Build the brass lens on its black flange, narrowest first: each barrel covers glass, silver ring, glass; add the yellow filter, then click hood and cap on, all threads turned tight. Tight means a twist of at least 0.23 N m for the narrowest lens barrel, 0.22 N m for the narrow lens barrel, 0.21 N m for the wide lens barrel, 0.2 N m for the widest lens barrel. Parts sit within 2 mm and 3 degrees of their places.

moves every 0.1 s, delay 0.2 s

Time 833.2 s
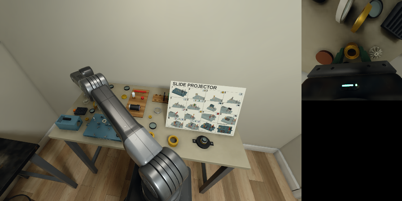C545 R398686441501600500413500451047e441596365

R501463498500492500500
R502454498500490500500
R507453496500490500500
R514460493500490500500
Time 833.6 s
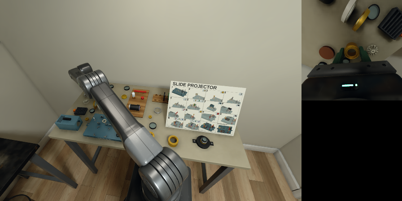C545 R398677441501600500417501444047e442589364

R523472488500490500500
R532482483500489500500
R540490479500489500500
R546494476499490499500
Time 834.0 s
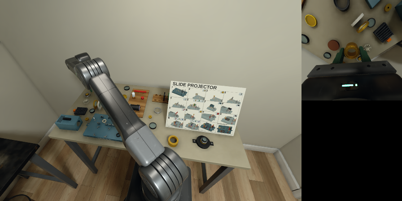C545 R403661438500600501427501432047e447573361

R549497475499490499500
R549498475500490500500
R549497475500490500500
R549497475500490499500
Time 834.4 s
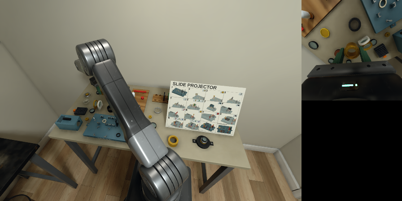C545 R422658428500600500439500421047e458554355

R549497475500489499500
R548497475500489500500
R548497476500490500500
R549498476500490499500
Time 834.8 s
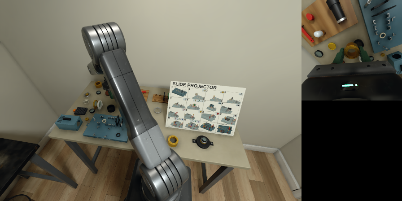C545 R444658417500600501453501412047e469541349

R549498475500490499500
R549498475500490500500
R549497475500489500500
R548497475500489499500
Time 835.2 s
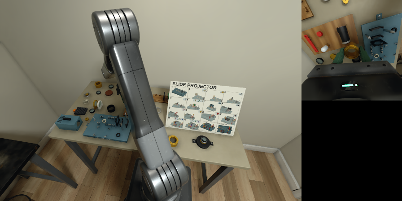C545 R465657407500600501468501405047e480531344

R548498475500490499500
R549498476500490500500
R549498476500490500500
R549498475499490499500
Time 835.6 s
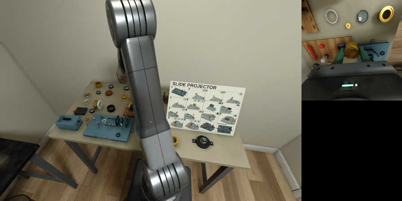C545 R486656396500600501484501401047e491525338

R548498475500490499500
R548498475500490499500
R548498475500489499500
R549498476500489500500
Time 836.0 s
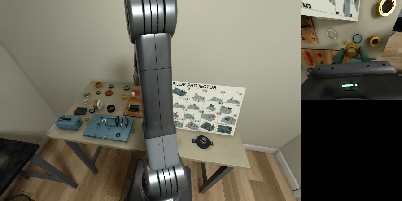C545 R508656385500600501499501400047e501521333

R549498476500490500500
R549498476500490499500
R548498476500490499500
R548498476500490499500
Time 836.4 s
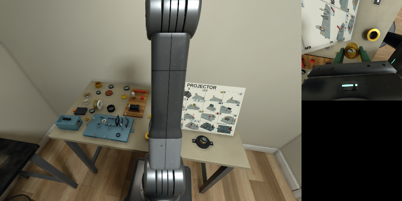C545 R529655374499600501516501401047e512518328

R549498476499490499500
R549498476499490499500
R549498476500489499500
R547499477500489499500
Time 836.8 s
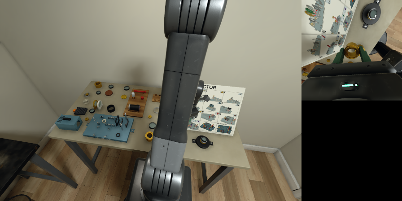C545 R551655364499600501531501405047e522517325

R542504480500490499500
R535511483500490499500
R524521488499490499500
R515529493499490499500
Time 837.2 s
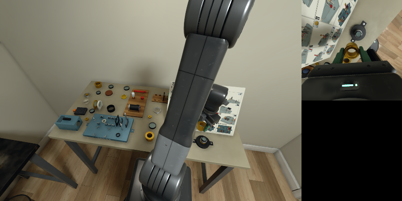C545 R571655354499600501546501411047e533518322

R508528498500491499500
R502522499500494499500
R499512499500497500500
hold
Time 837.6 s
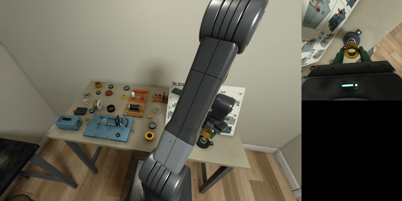C545 R578667350500600500559500419047e543524330

hold
hold
hold
R499499500
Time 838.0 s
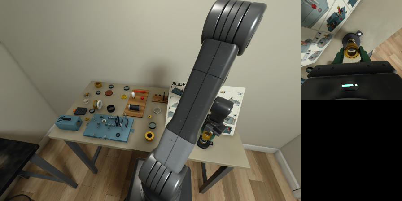C545 R578670350499600500561501421047e545526333

R498500501
hold
hold
hold
hold
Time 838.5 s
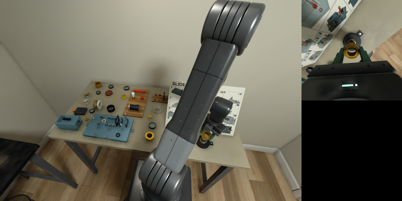C545 R578670350499600500561501421047e545527333

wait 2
R499504499
R499510499
R499514499
R499515499
R499512500
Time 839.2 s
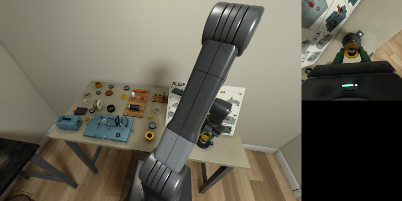C545 R578673350499600500561500421047e547528335

R499509500
R499508499
R499508499
R500507499
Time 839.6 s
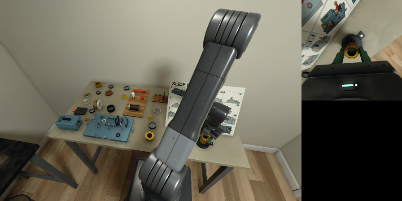C545 R578679350499600500561500421047e550532339

R499507499
hold
hold
R499501499500516500500
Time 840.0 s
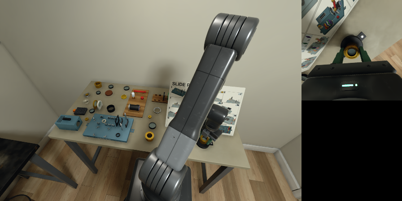C545 R578682350499600500561501421047e552535342

R499501499500532500500
R500501499500543500500
R500501499500550500500
R499501499500553500500
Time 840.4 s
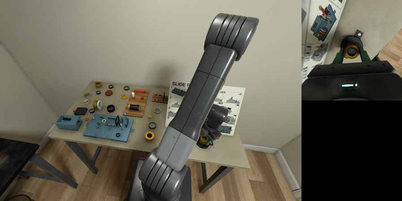C545 R578682350500600500533501406047e552535342

R499501499500553500500
R499501499500553500500
R499501499500553500500
R499501499500553500500
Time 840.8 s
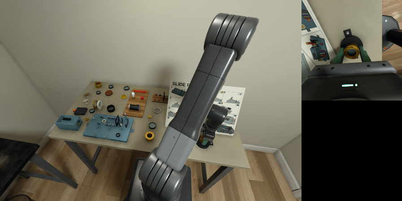C545 R578682350500600500456500410047e552535342

R499501499500553500500
R499500499500553500500
R500500499500553500500
R499500499500553500500
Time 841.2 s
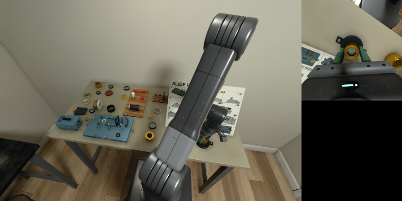C545 R578682350500600500405500470047e552535342

R499500499500553500500
R499500499500553500500
R499500499500553500500
R499500499500553500500
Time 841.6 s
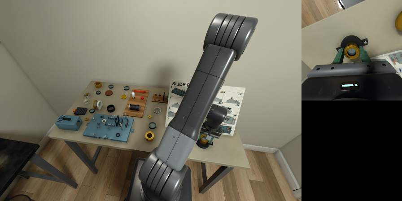C545 R578682350500600499413501549047e552535342

R499500499500552500500
R499500499501552500500
R499500499501552500500
R499500499500552500500
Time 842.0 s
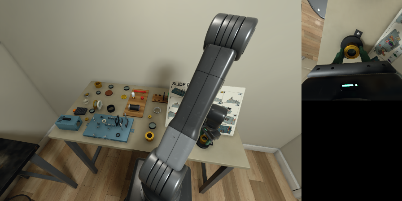C545 R578682350500600499475501597047e552535342

R499500499501553500500
R499500499501553500500
R499500499501553500500
R499500499501553500500
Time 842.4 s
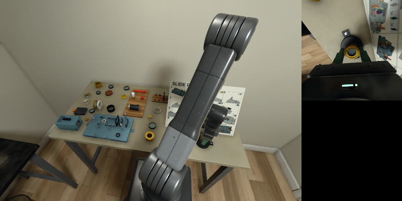C545 R578682350500600499553501585047e552535342

R499500499501552500500
R500500499500552500500
R500500499500551500500
R499500499500546500500
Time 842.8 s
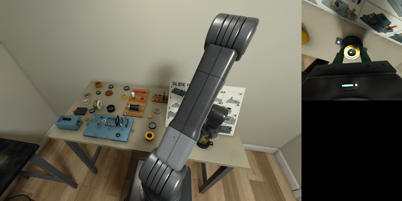C545 R578682350499600500598501520047e552535342

R499500499500537500500
R499500499500521500500
R499500499500507500500
hold
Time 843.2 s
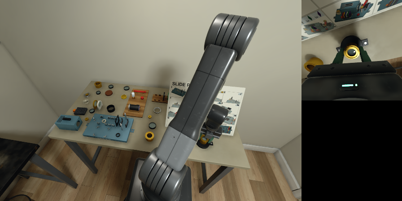C545 R578682350499600500591501459047e552535342

hold
R499500499500500500510
R499500499500497500508
R499500499500484500500
R499500499500469500500
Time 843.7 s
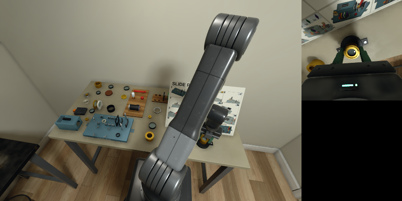C545 R578682350499600500590501457047e552535342

R499500499500457500500
R500500500500450499500
R500500500500448499500
R499499499500447500500
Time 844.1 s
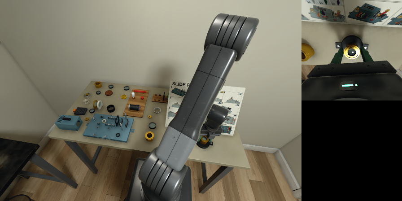C545 R578682350499600500600501508055e552535342

R499499499500447500500
R499499499500448500500
R499500499500448500500
R500500500500447500500
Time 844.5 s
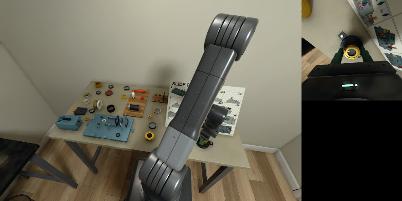C545 R578682350500600500563500578055e552535342

R500499500500447500500
R499499499500447500500
R499499499500448500500
R499500499500448500500
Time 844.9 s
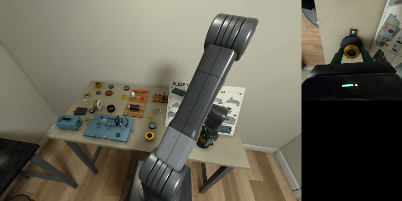C545 R578682350500600500486500599055e552535342

R499500500500447499500
R499499500500447499500
R499499499500448500500
R500499499500448500500
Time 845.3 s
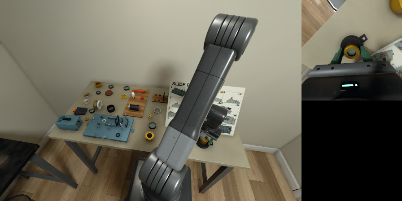C545 R578683350500600500419500558055e552535343

R500500499500447500500
R499500499500447499500
R499499499500448499500
R499499500500447500500
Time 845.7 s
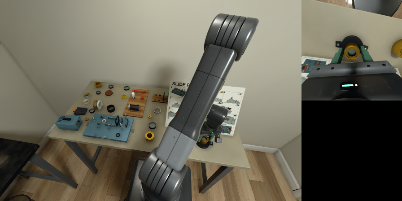C545 R578683350500600500402500481055e552535342

R499499500500447500500
R499500499500448500500
R499499499500448499500
R500499500500447499500
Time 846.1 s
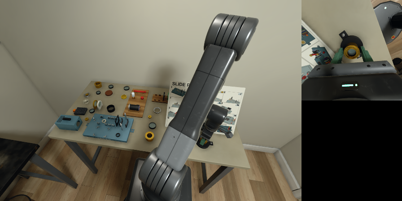C545 R578682350500600500446500416055e552535342

R499499500500447500500
R499500499500449500500
R499500499500454500500
R499499499500463500460
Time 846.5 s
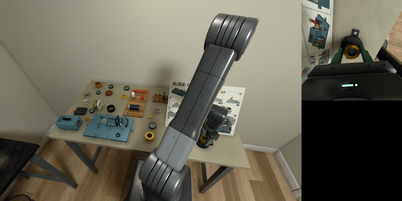C545 R578682350500600500524500403055e552535342

R500499499500479500460
R500499499500495500460
R499500500500514500500
R499500500500531500460
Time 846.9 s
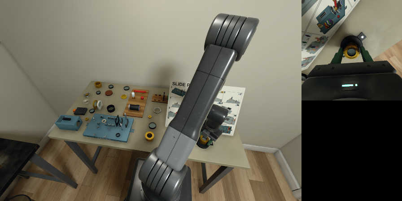C545 R578682350499600500564500423055e552535342

R499500499500543500490
R499500499500550500490
R499500499500553500490
R499500499500553500500
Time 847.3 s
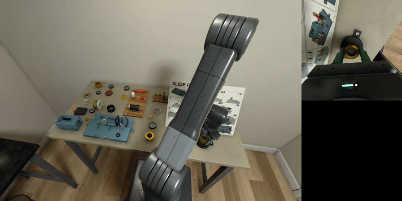C545 R578682350500600500518500402047e552535342

R499500499500553500500
R499500499500553500500
R499500499500553500500
R499499499500553500500
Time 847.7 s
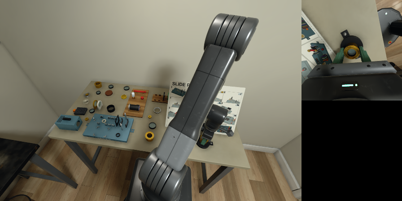C545 R578683350500600500440500420047e552535342

R499499499500552500500
R499499499500552500500
R499499500500553500500
R499499500500553500500
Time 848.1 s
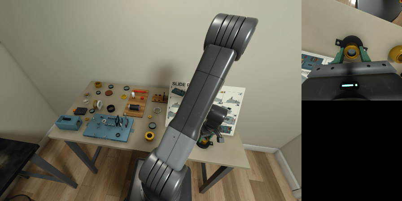C545 R578683350500600500401500488047e552535342

R500499499500553500500
R500499499500553500500
R500499499500553500500
R500499499500553500500
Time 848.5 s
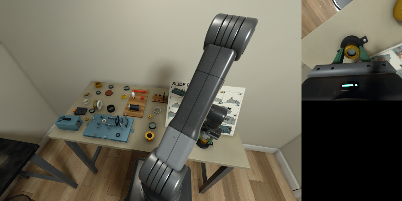C545 R578683350500600499423501564047e552535342

R500499499500553500500
R500499499500552500500
R500499499500552500500
R500499499500553500500
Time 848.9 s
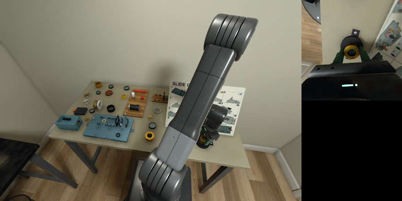C545 R578683350500600499494501600047e552535342

R500499499500553500500
R500499499500553500500
R500499499500553500500
R500499499500553500500
